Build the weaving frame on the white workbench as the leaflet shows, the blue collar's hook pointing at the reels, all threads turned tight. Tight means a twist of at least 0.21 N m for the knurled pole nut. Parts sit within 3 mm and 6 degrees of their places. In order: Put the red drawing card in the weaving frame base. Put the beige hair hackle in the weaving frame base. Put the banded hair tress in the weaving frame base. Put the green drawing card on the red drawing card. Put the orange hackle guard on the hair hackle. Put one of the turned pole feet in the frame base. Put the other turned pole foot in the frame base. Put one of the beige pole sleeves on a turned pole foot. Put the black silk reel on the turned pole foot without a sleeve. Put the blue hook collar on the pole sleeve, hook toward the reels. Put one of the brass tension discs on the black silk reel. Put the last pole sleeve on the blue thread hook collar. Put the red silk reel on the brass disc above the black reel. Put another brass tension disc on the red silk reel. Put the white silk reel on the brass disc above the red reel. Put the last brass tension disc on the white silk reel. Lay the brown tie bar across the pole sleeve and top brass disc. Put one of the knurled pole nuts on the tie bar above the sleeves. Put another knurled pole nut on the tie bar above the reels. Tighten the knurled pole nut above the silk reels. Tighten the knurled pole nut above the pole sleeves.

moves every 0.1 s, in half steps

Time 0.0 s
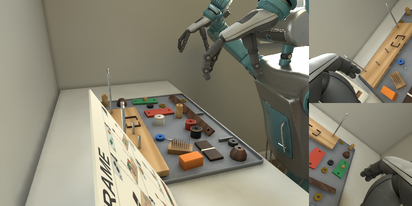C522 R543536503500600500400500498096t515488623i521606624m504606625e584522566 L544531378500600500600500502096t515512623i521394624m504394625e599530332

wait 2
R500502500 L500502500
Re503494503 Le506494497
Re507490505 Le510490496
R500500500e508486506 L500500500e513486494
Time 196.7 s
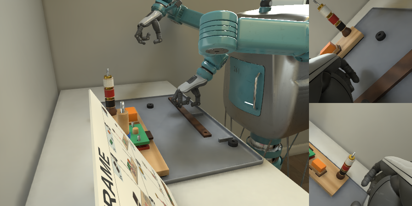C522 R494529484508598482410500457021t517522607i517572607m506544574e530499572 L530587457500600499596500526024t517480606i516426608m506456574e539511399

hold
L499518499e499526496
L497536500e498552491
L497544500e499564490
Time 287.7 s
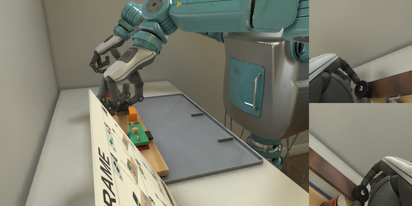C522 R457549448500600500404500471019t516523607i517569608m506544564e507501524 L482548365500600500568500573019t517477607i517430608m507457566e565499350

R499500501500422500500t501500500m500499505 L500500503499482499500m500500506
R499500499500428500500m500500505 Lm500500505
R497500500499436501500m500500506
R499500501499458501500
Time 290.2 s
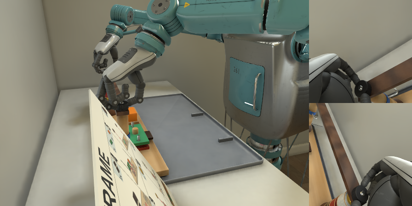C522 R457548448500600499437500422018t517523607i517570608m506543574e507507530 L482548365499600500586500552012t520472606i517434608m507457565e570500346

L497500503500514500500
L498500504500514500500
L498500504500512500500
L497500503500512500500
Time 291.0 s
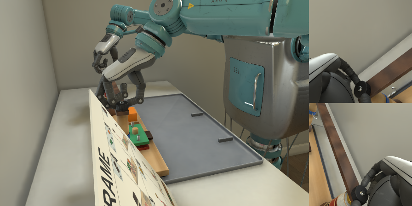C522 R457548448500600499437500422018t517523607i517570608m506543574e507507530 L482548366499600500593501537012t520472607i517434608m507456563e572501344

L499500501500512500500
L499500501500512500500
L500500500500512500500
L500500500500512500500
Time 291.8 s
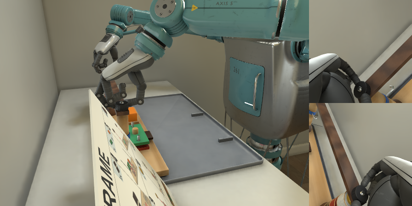C522 R457548448500600499437500422018t517523607i517570608m506543574e507507530 L481548366500600500598500520013t520472607i517434608m507455563e573503342

L500500500500522500500
L499500499500516500500
L500500500500512500500
L500500500500512500500
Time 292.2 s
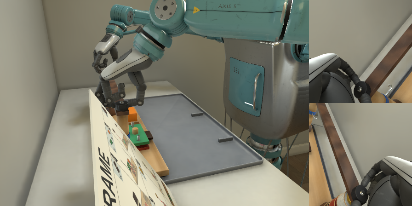C522 R457548448500600499437500422018t517523607i517570608m506543574e507507530 L481548366500600501600500508013t520472607i517434608m507455563e574504342

L500500500500512500500
L500500500500512500500
L500500500500512500500
L500500500500514500500t495488494i503513493
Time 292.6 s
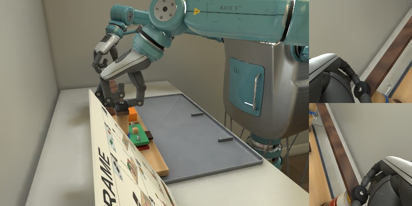C522 R457548448500600499437500422018t517523607i517570608m506543574e507507530 L481548366500600501600500501013t520472607i517434608m507455563e574505341

L500500500499514501500
L500500500500512500500
L500500500500512500500e499494501
L499500501500516500500
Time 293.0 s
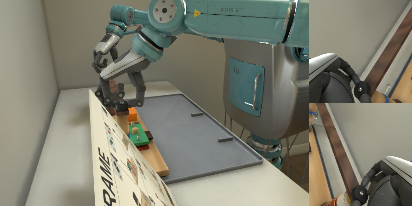C522 R457549448500600499437500422018t517523607i517570608m506543574e507507530 L481548366500600501600500493013t520472607i518434608m507455563e574505341

L500500500500498500500
hold
hold
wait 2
Rt500503500i500497500 Lt497491496i502510496
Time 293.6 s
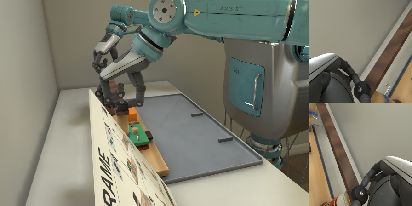C522 R457548448500600499437500422018t517523607i517570608m506543574e507507530 L481548366500600501600500494013t519473607i518434608m507455563e574504341

R500500500500502500500t501505500i501495500 Lt499497499i501504499
R500500500500504500500i501495500 Lt500501500i500499500
R500500500500504500500t501504500i501495500 Lt500502500
R500500500500504500500t500503498i500495497m500500499 Lt499502500i499498500
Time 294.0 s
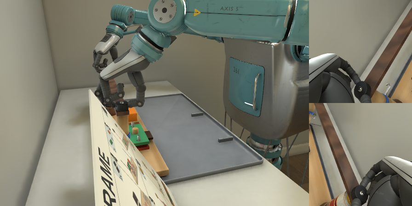C522 R457548448500600499435500424013t517526607i518566609m506543574e507507530 L481548366500600501600500494015t519474607i518433608m507455563e574504341

R500500500500506500500t500508496i501491495m500500497 Lt499503500i499498500
R500500500500508500500t501513494i502487492 Lt499504500i500496500
R500500500500512500500m500500497 Lt499503500m500500501
R500498500500514500500t502515494i503485493m500500497 Lt499501500i500498500m500501505
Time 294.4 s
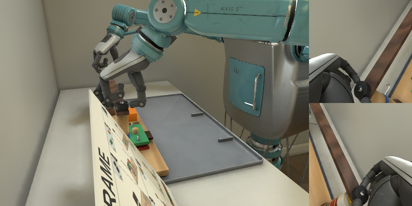C522 R457549448500600499431500428013t516527606i517566608m506543570e507506530 L481548366500600501600500494021t518478607i518429608m507455563e574505341

R500498500500518500500m500500497 Lm500500506
R500500503500522500500m500500497 Lm500500506
R501500501500526500500m500500497 Lm500500506
R499500501500530500500 Lt499500500
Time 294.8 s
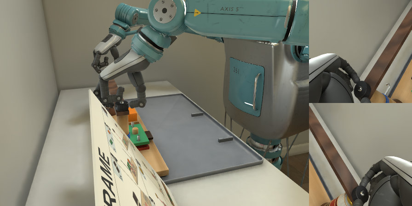C522 R457549448500600499420500440013t514527607i519566608m506543567e507505530 L481548366500600501600500494020t518478607i517429608m507456571e574505341

R499500501500532500500t505514494m500500497 Lt499500499m500501504
R501500501500532500500
R500500500501526499500
R501500499501518499500t506514494m500501498
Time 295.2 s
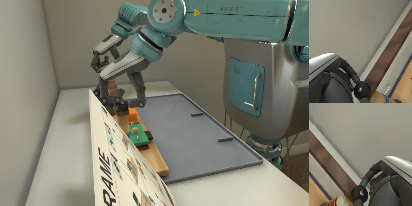C522 R457549448500600499411500455012t514527607i519565608m506543564e507503527 L481548366500600501600500494020t517477606i517429608m507456574e574505341

R503500500500512500500e502488493
R501500499500510500500 Le497506500
R501500499500512500500
R501500499500512500500
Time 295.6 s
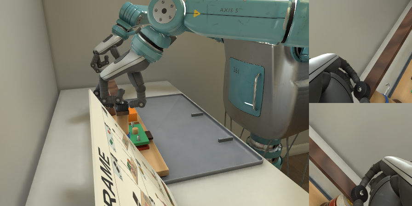C522 R457548448500600499407500464013t514527607i519565608m506544563e507502526 L481548366500600501600500494020t517477606i517429608m507456574e574505341

R501500499500512500500
R501500499500512500500t507515494m500501500
R501500499500512500500
R501500501500512500500
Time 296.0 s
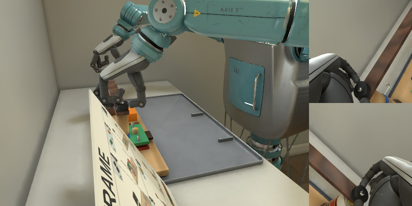C522 R457548448500600499404500470013t514527607i519565608m506545563e507501525 L481548366500600501600500494020t517477606i517429608m507456574e574505341

R501500501501512499500
R501500501501514499500
R503500500500520500500t508515494
R501500501500526500500
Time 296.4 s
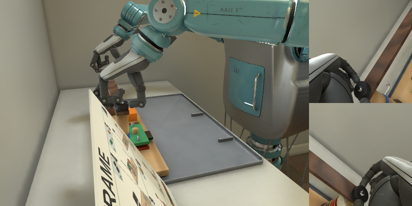C522 R457548448500600499402500481013t514527607i519565608m506545563e507501523 L481548366500600501600500494020t517477606i517429608m507456574e574505341

R501500501500524500500
R501500501500518500500
R501500501503514500500
R501500501503514500500
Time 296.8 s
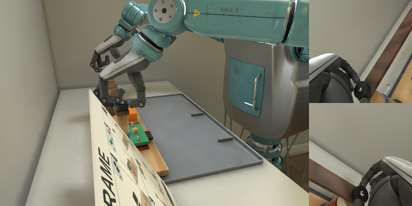C522 R457548448500600500400500493013t515527607i519565608m506545563e507500520 L481548366500600501600500494020t517477606i517429608m507456574e574505341

R501500501500514500500
R501500501500512500500
R501500501500512500500
R501500501501514499500t508515493
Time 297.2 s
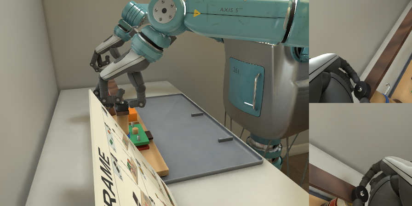C522 R457548448500600499400500500013t515527607i519565608m506545563e507500518 L481548366500600501600500494020t517477606i517429608m507456574e574505341

R501500501500514500500
R501500501500512500500
R500500500500498500500
hold
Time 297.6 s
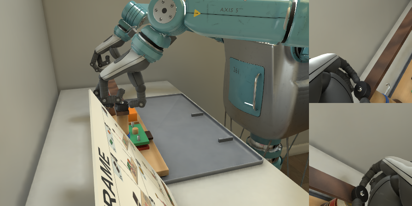C522 R457548448500600499400500503013t516527607i519565608m506545563e507500517 L481548366500600501600500494020t517477606i517429608m507456574e574505341

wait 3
Rt506512495i501488494 Lt500502500i499498499
Rt502505498i500495498 Lt499506501i499494500
Rt500499500i500501500
Li499496500
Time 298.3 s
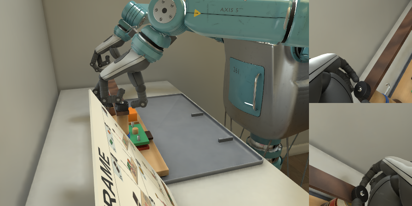C522 R457548448500600499400500502014t516527607i519566608m506545563e507500517 L481548366500600501600500494026t516482607i516424608m507456574e574505341

Rt500497500i500502500
R500500500t500497500i500502500
Rt499494500i499506500m500500501
Rt498491500i498510499m500499505
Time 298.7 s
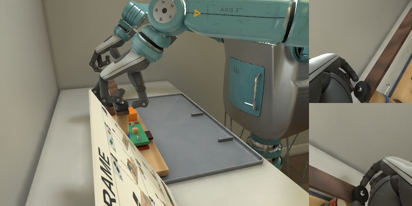C522 R457548448500600499400500502021t516522607i518570608m506545563e507500517 L481548366500600501600500494028t516483607i516423608m507456574e574505341

Rt499494500i498508499m500498507
Rm500498508
R500498500t501499500m500500506 L500498500
R501484501m500500504 L503484500
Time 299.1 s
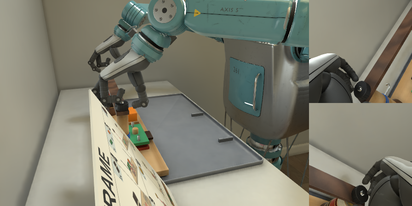C522 R457548448500600499400500503028t515517607i517577607m506543572e507500517 L481548366500600501600500494028t516483607i516423608m507456574e574505341

R506466503m500500503 L507466502
R528452516m500500502 L531452502500498500500
R555450528i499500500 L562450503
R577454541 L586454503500496500500
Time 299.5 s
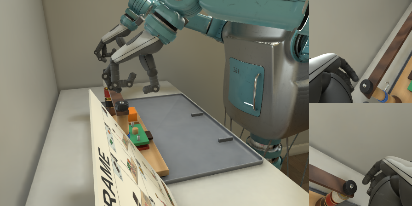C522 R462540451500600499400500503029t516517607i516577607m506543574e508496522 L487540366500600501600500495028t516483607i516423608m507456574e579502339

R587464546501500499500e517468558 L597464506500496500500
R587470548e520468558 L599472505499496499500
R583474547 L595474506499496499500
R566478537501500499500 L576478504
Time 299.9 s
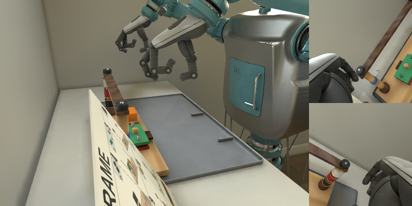C522 R482533462499600499400499502029t516517607i516577607m506543574e512490534 L509532367499600500600501498029t516483607i516423608m507456574e594502333

R547484525 L554484503501498499500
R525492513 L528492501
hold
hold
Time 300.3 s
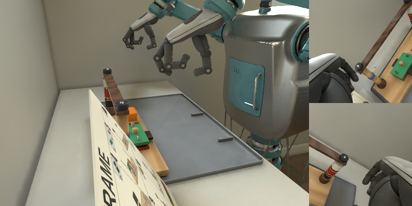C522 R486531464500600500400500503029t516517607i516577607m506543574e513489537 L515531368500600500600500499029t516483607i516423608m507456574e600502331

hold
L500500500
Le501494501
hold
hold
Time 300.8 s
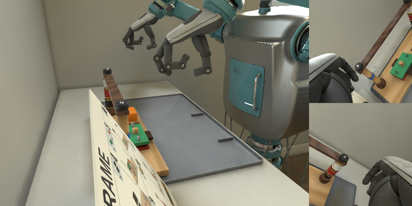C522 R486531464500600500400500502029t516517607i516577607m506543574e513489537 L515531368500600500600500499029t516483607i516423608m507456574e600502332

hold
hold
hold
hold
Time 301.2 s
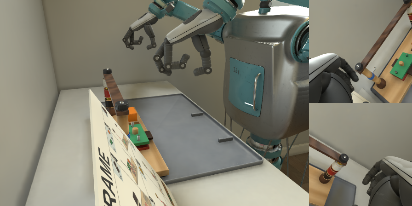C522 R486531464500600500400500502029t516517607i516577607m506543574e513489537 L515531368500600500600500499029t516483607i516423608m507456574e600501332

hold
hold
hold
hold
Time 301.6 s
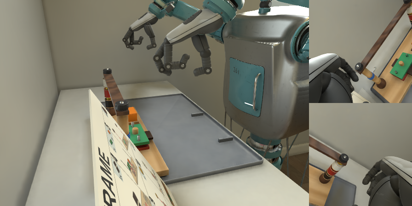C522 R486531464500600500400500502029t516517607i516577607m506543574e513489537 L515531368500600500600500499029t516483607i516423608m507456574e600501332

done
